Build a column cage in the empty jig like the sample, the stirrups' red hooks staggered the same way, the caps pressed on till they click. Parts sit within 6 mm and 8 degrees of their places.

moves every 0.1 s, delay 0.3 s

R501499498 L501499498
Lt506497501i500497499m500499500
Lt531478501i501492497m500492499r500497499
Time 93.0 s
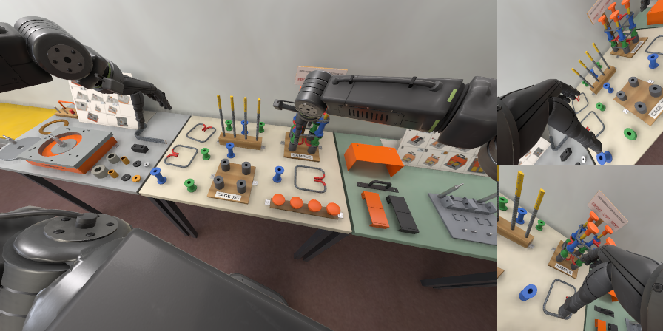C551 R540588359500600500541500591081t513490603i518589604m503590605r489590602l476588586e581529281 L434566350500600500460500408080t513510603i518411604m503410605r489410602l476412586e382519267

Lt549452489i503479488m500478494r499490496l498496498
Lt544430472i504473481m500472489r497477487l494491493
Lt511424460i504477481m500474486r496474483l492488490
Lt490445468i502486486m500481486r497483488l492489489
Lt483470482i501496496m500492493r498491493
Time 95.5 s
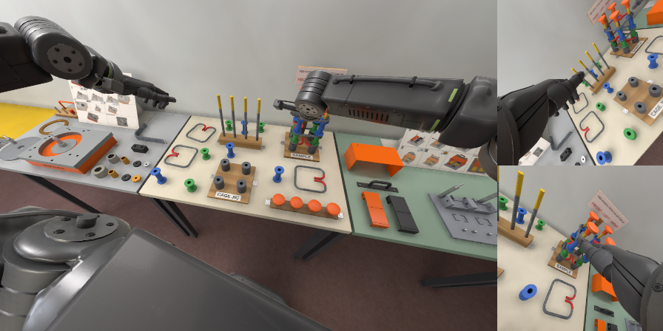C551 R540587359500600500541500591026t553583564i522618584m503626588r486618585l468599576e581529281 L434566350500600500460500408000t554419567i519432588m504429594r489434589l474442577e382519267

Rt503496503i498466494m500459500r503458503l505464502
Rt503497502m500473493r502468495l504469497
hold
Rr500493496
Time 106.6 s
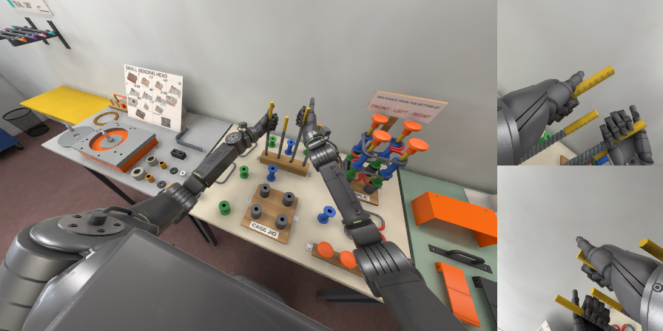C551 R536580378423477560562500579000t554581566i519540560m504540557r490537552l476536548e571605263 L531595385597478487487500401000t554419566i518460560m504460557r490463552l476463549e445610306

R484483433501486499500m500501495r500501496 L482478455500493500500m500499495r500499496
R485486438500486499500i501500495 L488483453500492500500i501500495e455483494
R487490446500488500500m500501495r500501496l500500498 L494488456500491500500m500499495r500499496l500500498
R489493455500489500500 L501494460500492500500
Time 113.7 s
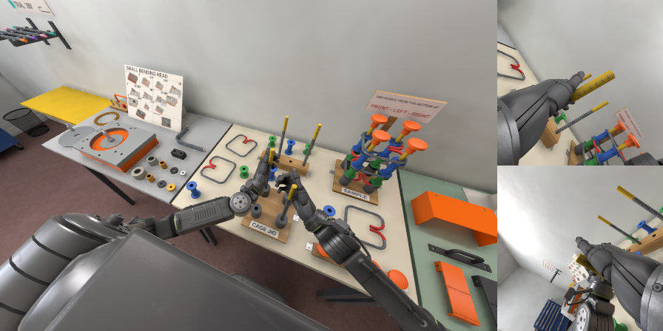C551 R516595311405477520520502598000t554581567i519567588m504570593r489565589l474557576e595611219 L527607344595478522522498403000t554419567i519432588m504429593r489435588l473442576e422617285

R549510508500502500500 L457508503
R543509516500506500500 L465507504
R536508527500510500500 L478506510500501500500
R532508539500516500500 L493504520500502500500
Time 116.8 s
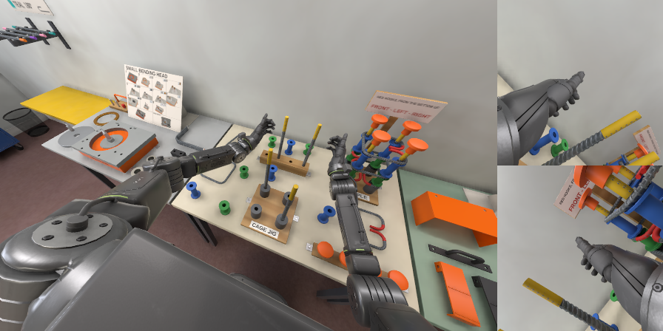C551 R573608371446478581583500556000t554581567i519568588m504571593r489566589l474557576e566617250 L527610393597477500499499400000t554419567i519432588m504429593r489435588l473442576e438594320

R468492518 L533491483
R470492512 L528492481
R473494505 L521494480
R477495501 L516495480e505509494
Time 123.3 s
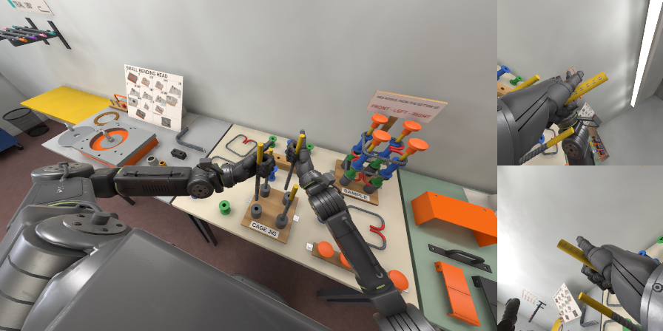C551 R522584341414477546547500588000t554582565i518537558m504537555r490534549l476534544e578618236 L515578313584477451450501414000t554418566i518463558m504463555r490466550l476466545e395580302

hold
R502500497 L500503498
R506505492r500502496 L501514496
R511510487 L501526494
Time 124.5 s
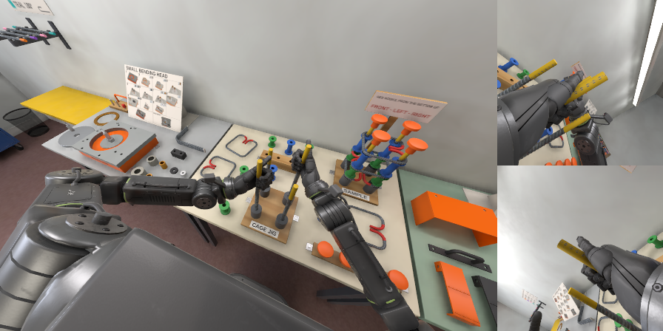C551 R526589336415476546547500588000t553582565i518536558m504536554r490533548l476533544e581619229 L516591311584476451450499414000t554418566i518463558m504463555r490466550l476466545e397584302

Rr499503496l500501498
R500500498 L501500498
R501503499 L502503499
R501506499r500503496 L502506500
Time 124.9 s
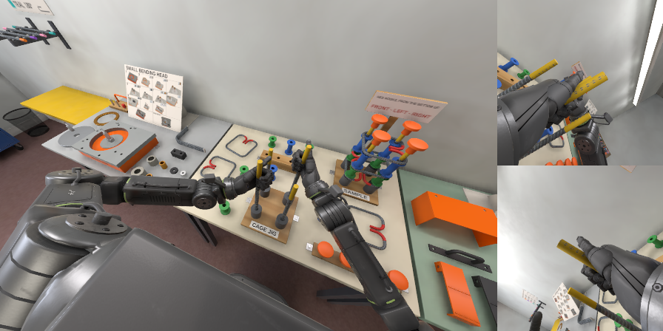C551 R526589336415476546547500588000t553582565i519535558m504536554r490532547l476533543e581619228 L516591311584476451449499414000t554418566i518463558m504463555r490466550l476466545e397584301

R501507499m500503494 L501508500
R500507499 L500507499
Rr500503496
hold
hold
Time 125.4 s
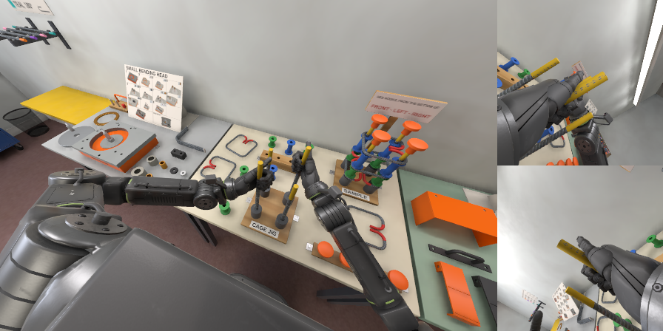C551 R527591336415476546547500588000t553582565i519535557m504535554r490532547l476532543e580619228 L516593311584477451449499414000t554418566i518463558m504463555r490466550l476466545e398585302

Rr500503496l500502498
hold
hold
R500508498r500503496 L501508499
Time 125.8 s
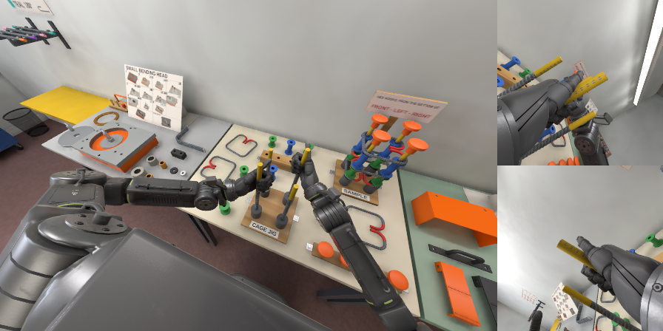C551 R527592336414476546547500588000t553582565i519535557m504535554r490532546l476532543e580619228 L516594311584476451449499414000t554418566i518463558m504463555r490466550l476466545e398585301

R500520499499500500500 L501521499
R500528499 L500529499499500500500
R500527499r500503496 L500528498
R500519498 L500518498
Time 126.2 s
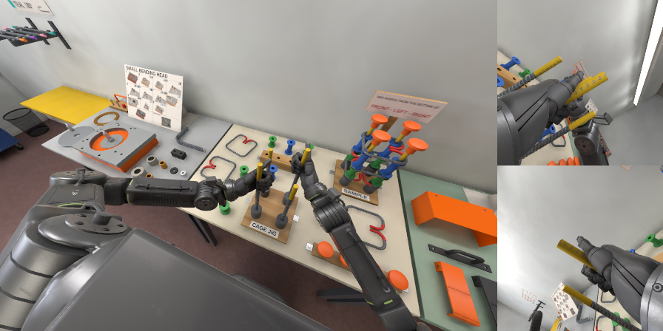C551 R527593336414476546547500588000t553582565i519535557m504535554r490532546l476532542e580619228 L516594311584477451449499414000t554418566i518463558m504463555r490466550l476466545e398585302

L501509498
Rr500503496
Rr500503496
L500499498
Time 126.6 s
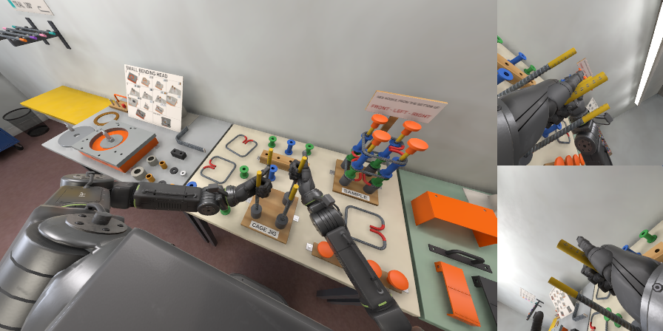C551 R527601336414476546547500588000t553582565i519535557m504535554r490532546l476532542e578621226 L516603311584476451449499414000t554418566i518464558m504463555r490466550l476466545e400588301

Rr500503496
R500499499i500501495m501502495r500503498l500501499 L500499498i501499496m500499496r500498497l500499499
Ri500504507m500502509r500501513l500501510 Li500497507m500498509r500499510l500499509
Ri500516521m500517530r500511534l499510526 Li500485521m500483531r500485531l499488525
R500499498i501528528m500530536r499529544l498522532 Li501473526m500469536r499470537l497478529
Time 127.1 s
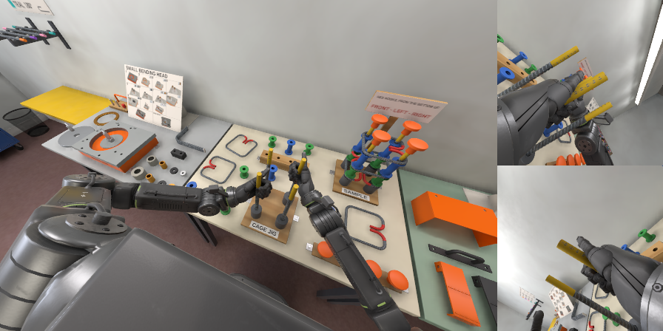C551 R527602336414476546547500588000t553582565i519535557m504535554r490531542l476532542e578621226 L516604311584476451449499414000t554418566i518464558m504463555r490466550l476466545e400589301

Ri501528522m500533529r499533534l497523524 Li501474521m500469527r499470528l497477522
Ri501517510m500522512r499527517l498515510 Li501484510m500479511l498486507
Ri500510503m500511503l499508503 Li500491504m500491503r499491502l499493502
Ri500504501m500504501r499505501l499505501
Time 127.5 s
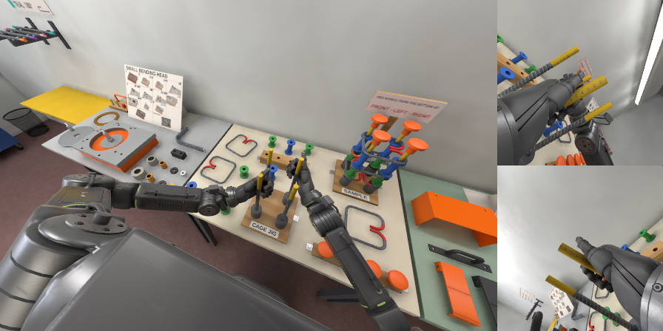C551 R527602336414476546547501588000t554581567i518547577m504546581r490538572l476538565e578621226 L516604311584476451449499414000t554419567i518452578m504452582r490456577l476459568e400589302

R502500500 L500500502m500498500
R505500502r500501500 L500502512
R510501505 L496504524
R513501507499501500500 L485508534
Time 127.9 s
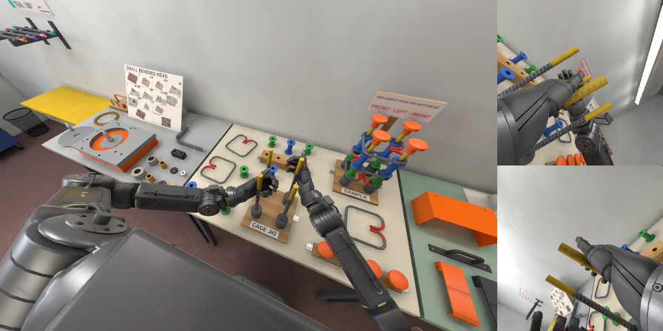C551 R527602336414476546547501588000t554581567i519567588m504570593r489565589l474556576e578621226 L516604311584476451449499414000t554419567i519434588m504430593r489435588l473443576e400589302

R516502508 L474508540
R518503506 L465506541500499501500
R520504502500500500500 L462497541501498503500
R523505498 L464481542503495506500
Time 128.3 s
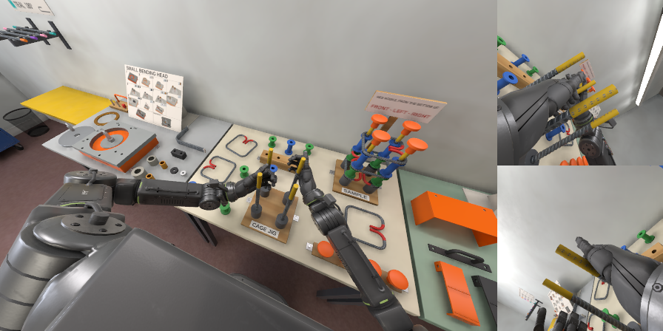C551 R529603338415476546547501588000t554581567i519567588m504570593r489566589l473558576e580620227 L514605318584476451449499414000t554419567i519433589m504429593r489434588l473442576e401587304

R526506494 L468467543505492509500
R529506492 L470458545506489512500
R530505491 L470457546506487514500
R529504491500500499500 L469461547506486516500
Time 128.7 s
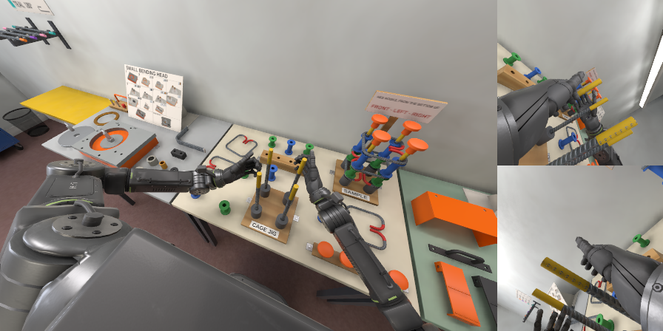C551 R535604339415477547548502588000t554581567i519567588m504570593r489566589l473558576e584617227 L503606332585479453451498413000t554419567i519433589m504429593r489434588l473442576e397579305

R526500492499500498500 L469468546506485517500
R523495492498500497500 L471478543506485518500
R521490492498500496500 L474487540505485518500
R520486491497500494500 L477497536505485518500
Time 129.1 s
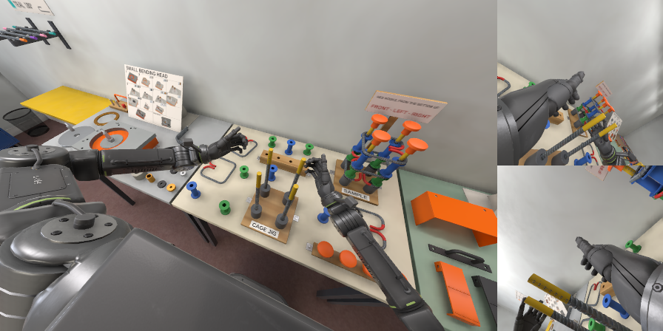C551 R545606337415477547548502588000t554581567i519567588m504570593r489566589l473558576e590614225 L493593348593495464463498407000t554419567i519433589m504429593r489434588l473442576e390565302

R521483490497500493500 L480504532504485518500
R522481489496500493500 L483511528503485518500
R522481487496500492500 L486514524502485518500
R522482486496500492500 L489517521501486517500
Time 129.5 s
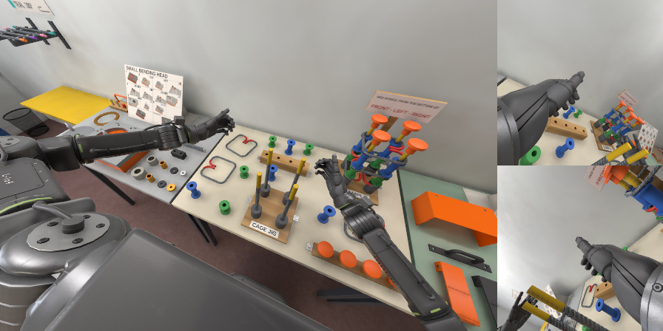C551 R552604334414482547548502588000t554581567i519567588m504570593r489566589l473558576e598609222 L484588363596517480480498402000t554419567i519433589m504429593r489434588l473442576e387558300

R521483486497500492500 L491519518501487516500
R522484485497500492500 L493523516500487516500
R523484483496500492500 L494528515499486518500
R524485480495500491500 L497532514498485519500
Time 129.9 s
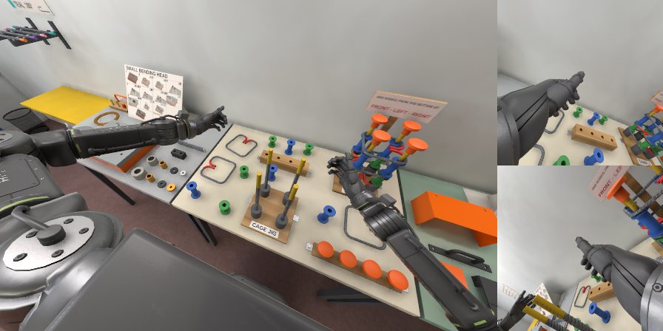C551 R559599331413492548548502588000t554581567i519567588m504570593r489566589l473558576e607599218 L478593373593537497497498400000t554419567i519433589m504429593r489434588l473442576e387556300

R524486478495500490500 L499535513497485519500
R523488477495500490500 L502536512496485519500
R522490477495499490500 L503538511495485519500
R520493477495499490500 L506538510495485519500
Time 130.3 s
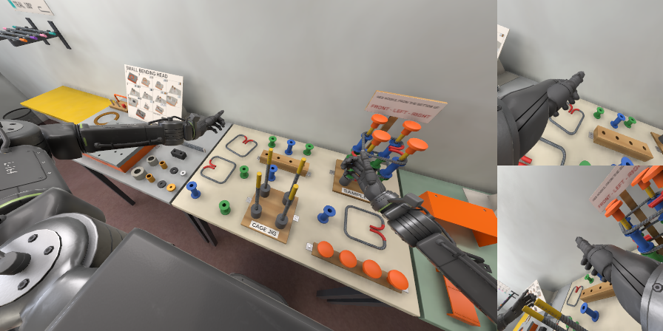C551 R567594326413503548548501587000t554581567i519567588m504570593r489566589l473558576e615587213 L476603379584554510513498401000t554419567i519433589m504429593r489434588l473442576e390553305

R518496477495500490500 L508538509494484519500
R515500477495500490500 L510537508493484518500
R512503479495500491500 L512537507492484518500e545503533
R509505481496500492500 L514536507491485517500e552504533
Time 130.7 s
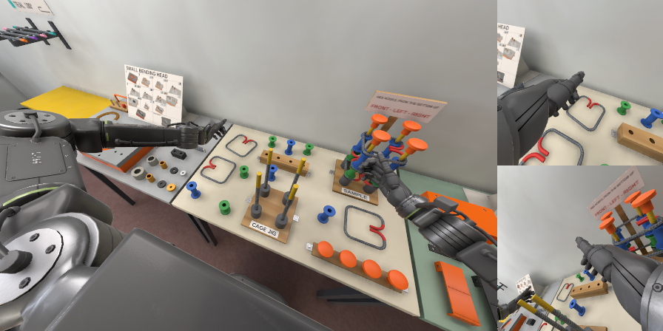C551 R574591318414516548548501588000t554581567i519567588m504570593r489566589l473558576e621572207 L476616384568571520530498405000t554419567i519433589m504429593r489434588l473442576e398554313

R506507485496500493500 L516534507491485517500
R503508488497500494500 L519532507490485517500
R500508491497500494500 L520530506489485516500
R499510492498500495500 L521528506489485515500
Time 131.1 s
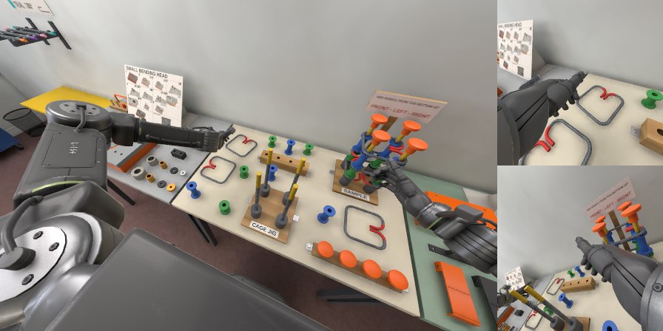C551 R579592312416528547549501587000t554581567i519567588m504570593r489566589l473558576e622562201 L479629387548585523547498412000t554419567i519433589m504429593r489434588l473442576e412555324

R498512492497500495500 L521526506489485514500
R496513493498499495500 L519523504490487513500
R496512494498499495500 L516518503492490510500
R496510495498500496500 L510511501495494507500
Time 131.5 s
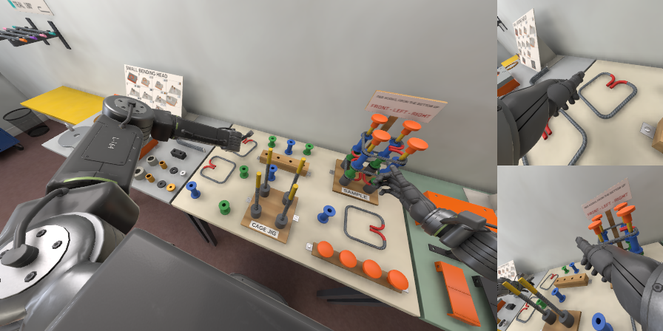C551 R580594308418535546549501587000t554581567i519567588m504570593r489566589l473558576e622558199 L485640389527594519562498422000t554419567i519433589m504429593r489434588l473442576e431558331

hold
hold
R498500499 L499500499
hold
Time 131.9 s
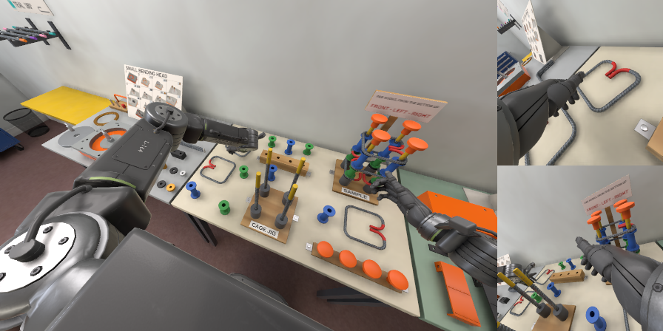C551 R579599307420540545549500587000t554581567i519567588m504570593r489566589l473558576e621558198 L490647391513598512572499430000t554419567i519433589m504429593r489434588l473442576e446564333

hold
hold
hold
R498500499 L498499500
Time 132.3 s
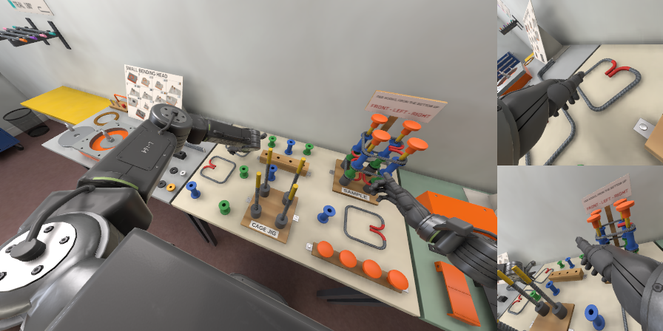C551 R579599306421541545549500587000t554581567i519567588m504570593r489566589l473558576e622558199 L490647391511599511572500431000t554419567i519433589m504429593r489434588l473442576e448564333

hold
R498500500
R498500500 L498499500
hold
hold
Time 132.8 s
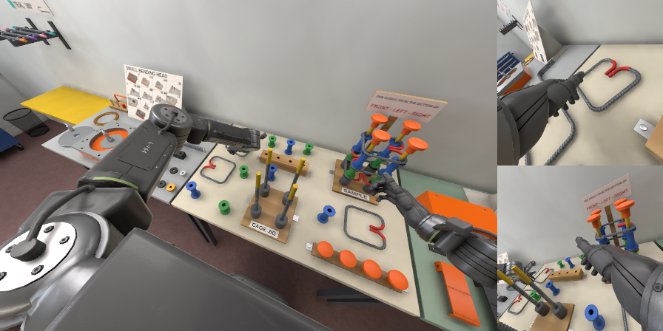C551 R579599306421541544549501587000t554581567i519567588m504570593r489566589l473558576e622558199 L490647391511599511572500431000t554419567i519433589m504429593r489434588l473442576e448564333

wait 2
Lt506508505i500497505m500503499r500501500
Lt510532521i498491513m500516494r500507497l501504499
Lt496558534i495483515m500527484r501520490l502511496
Lt464576533i494482509m501529475r502528476l506522486
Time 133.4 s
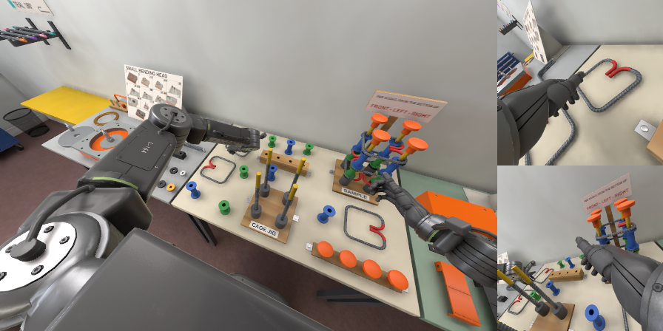C551 R578599307421541544549501587000t554581567i519567588m504570593r489566589l473558576e622558199 L490647391511599511572500431000t554419567i519433589m504429593r489434588l473442576e448564333

Lt454561520i496489503m501519477r503524473l507520479
Lt463541504i498496500m501509485l507513480
Lr501504491l505504488
Lt490509498m500501497r500501495
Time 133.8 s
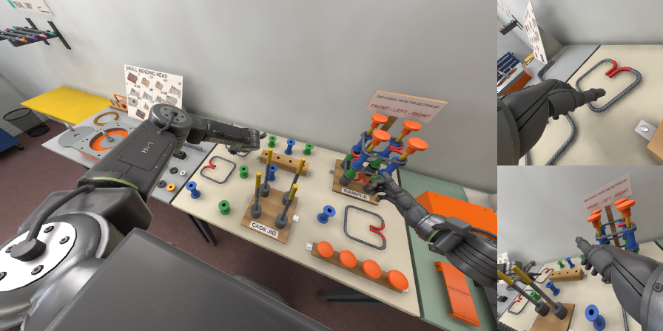C551 R578600307421541544549501587000t554581567i519567588m504570593r489566589l473558576e622558199 L490647391511599511572500431022t554470599i515415604m504455579r490453578l474454572e448564333

Ll501501497 B501500500
B507504500
Ll500500499 B519510500
Ll501500499 B532518499
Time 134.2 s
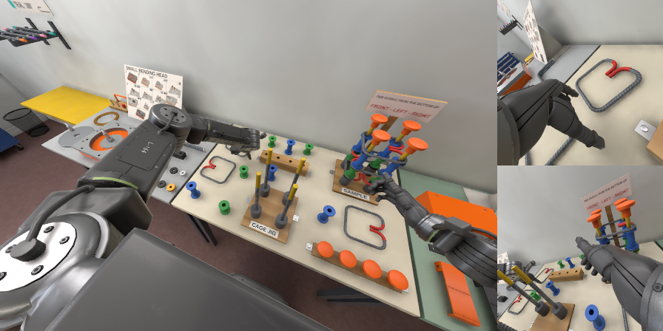C551 R578600307421541544549501587000t554581567i519567588m504570593r489566589l473558576e622558199 L490647391511599511572500431060t517510604i513411604m505463564r491466558l482467553e448564333

B542523499
B547525499
B545524500
B538520500
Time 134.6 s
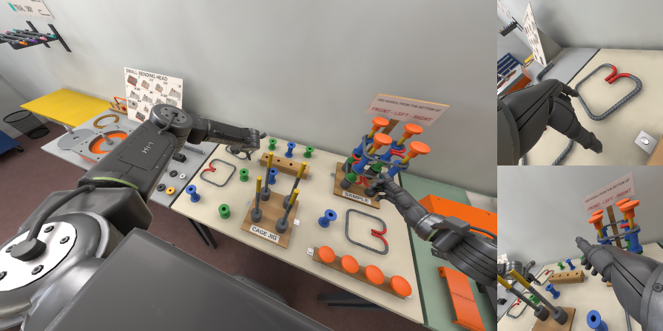C551 R578599308421541545549500587000t554581567i519567588m504570593r489566589l473558576e621559202 L490646393511599512572500431060t513511603i513411604m505463563r491466556l482467551e448565336

B526514500
B513507500
hold
hold
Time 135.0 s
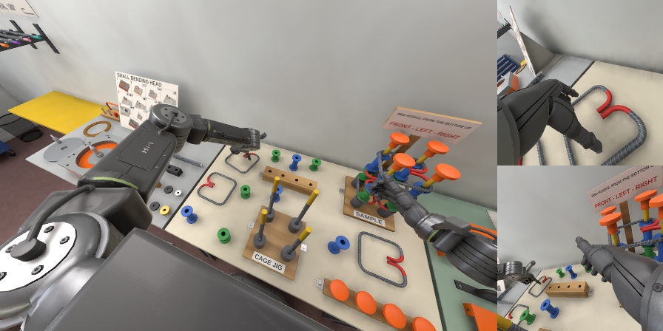C552 R578600306421542544549501587000t554581567i519567588m504570593r489566589l473558576e622558197 L490648390511599511572499431060t513511603i513411604m505463563r491466556l482467550e448564331

hold
hold
hold
hold
